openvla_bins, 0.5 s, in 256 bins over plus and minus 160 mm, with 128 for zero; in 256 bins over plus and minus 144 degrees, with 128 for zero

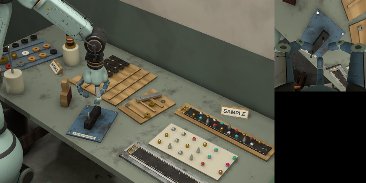R -162 27 1726, -7 81 59, 97 19 -14, 42, tips 0 -29 133, 25 14 133, -25 14 133. Base. Camera 1133, 2 -81 -58

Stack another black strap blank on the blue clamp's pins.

126 98 172 128 119 119 76 128 128 128 128 128 128 128 128 128 128 128 128
